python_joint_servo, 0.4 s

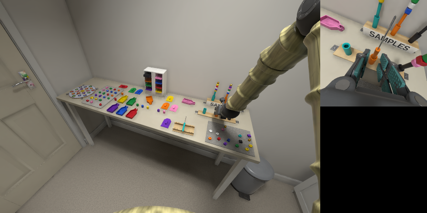R joints 132 6 -2 110 5 27 -6, 866 -305 876, 75 -9 -66, -12 -99 0, 30. Torso joints 594. Camera 137 12 1455, 78 11 -62, 14 -99 0
arm.servo_j([2.303, 0.109, -0.038, 1.916, 0.091, 0.474, -0.103])
arm.gripper.move(0.030)
torso.move(0.594)

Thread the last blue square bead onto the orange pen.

arm.servo_j([2.415, 0.119, -0.061, 1.946, 0.055, 0.154, -0.128])
